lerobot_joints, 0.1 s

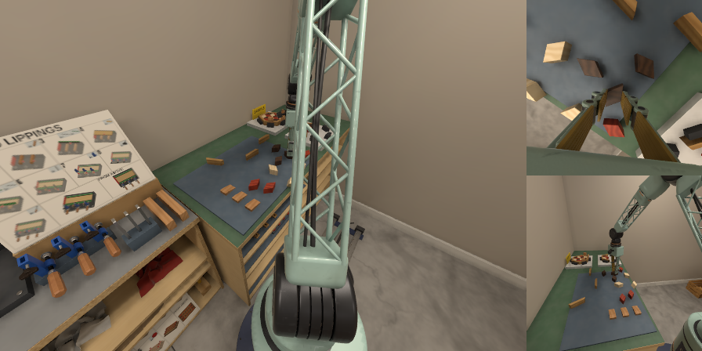R joints 57 32 106 0 42 -88, 431 -612 60, 0 0 -100, 52 -86 0, 35. Torso joints 23. Base. Head -52 41. Camera 32 144 601, 47 -59 -66, -79 -62 0
{"j1.pos": 56.7, "j2.pos": 32.2, "j3.pos": 105.8, "j4.pos": -0.1, "j5.pos": 42.2, "j6.pos": -87.6, "grip.pos": 20, "t1.pos": 22.8, "forward.pos": 0.0, "left.pos": 0.0, "turn_left.pos": 0.0, "pan.pos": -51.9, "tilt.pos": 41.0}

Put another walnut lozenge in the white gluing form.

{"j1.pos": 56.7, "j2.pos": 31.9, "j3.pos": 105.7, "j4.pos": -0.1, "j5.pos": 42.5, "j6.pos": -87.6, "grip.pos": 17, "t1.pos": 22.8, "forward.pos": -0.1, "left.pos": 0.1, "turn_left.pos": 0.0, "pan.pos": -51.8, "tilt.pos": 41.1}
